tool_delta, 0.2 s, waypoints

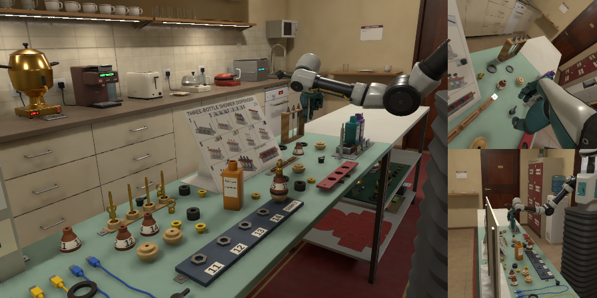R 309 264 1246, 0 100 1, 41 -1 91, 42, tips 15 18 124, 24 75 125, 6 75 125, -10 40 66, -22 39 59. Base. Camera 459, -1 29 96, 100 3 0

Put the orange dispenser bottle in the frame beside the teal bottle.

R529450501500500493500t500499500i500499500m500500500r500500500l500500499 B500500500
